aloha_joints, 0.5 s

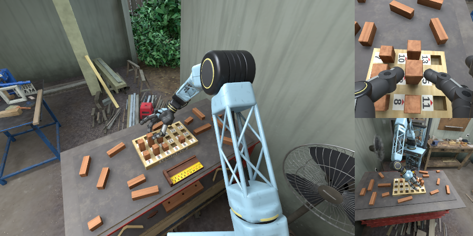R joints -9 44 6 92 43 67 -42, 676 338 145, -34 62 -71, 87 50 1, 34, tips 0 -29 175, 30 96 175, 0 28 178, -30 96 175. Torso joints 493. Base. Camera 25 202 824, 76 -1 -65, -2 -100 0
[-0.158, 0.759, 0.103, 1.602, 0.758, 1.162, -0.737, 0.22, 0.000, -0.029, 0.175, 0.030, 0.096, 0.175, 0.000, 0.028, 0.178, -0.030, 0.096, 0.175, 0.493, 0.000, 0.000, 0.000]

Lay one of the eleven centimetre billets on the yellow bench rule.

[-0.311, 0.648, 0.068, 1.608, 0.615, 1.045, -0.573, 0.33, 0.000, -0.038, 0.176, 0.030, 0.123, 0.158, 0.000, 0.035, 0.178, -0.030, 0.124, 0.158, 0.492, 0.000, 0.000, 0.000]
